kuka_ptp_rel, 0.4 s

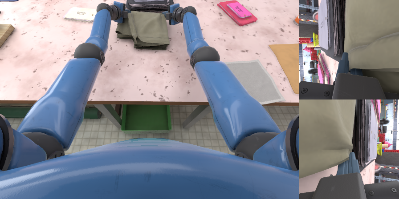R joints -2 66 26 43 -39 -138, 923 -99 61, 79 45 -42, 37 20 91, 3. L joints 1 68 24 39 -39 -135, 928 137 64, 80 -39 -45, -41 20 -89, 7. Torso joints 372. Base. Head 0 64. Camera 92 0 527, 43 0 -90, 0 -100 0

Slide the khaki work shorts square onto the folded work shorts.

R: PTP_REL {A1 0.05, A2 0.67, A3 -0.56, A4 0.79, A5 0.01, A6 -0.53}
R: GRIP(21.6)
L: PTP_REL {A1 0.44, A2 -4.34, A3 7.53, A4 2.50, A5 0.28, A6 -0.89}
L: GRIP(33.6)
